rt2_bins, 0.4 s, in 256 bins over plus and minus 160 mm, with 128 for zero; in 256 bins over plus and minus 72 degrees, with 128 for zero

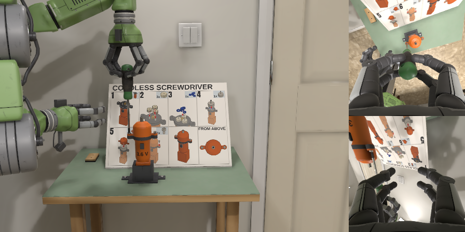R 447 -21 204, 100 0 -6, 0 100 0, 47, tips 18 -32 147, 18 32 147, -18 32 147, -18 -32 147. L 495 -115 313, 0 0 -100, 29 -96 0, 10, tips 19 15 131, 18 -10 132, -18 -12 131, -18 10 133. Base. Camera -253 -808 418, 80 56 -21, 57 -82 -1

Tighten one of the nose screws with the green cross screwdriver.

0 128 128 128 128 128 128 159 128 128 128 128 128 128 128 128 128 128 128 128 131 128 128 128 128 208 255 128 128 128 128 128 128 128 128 128 128 128 128 128 128 128
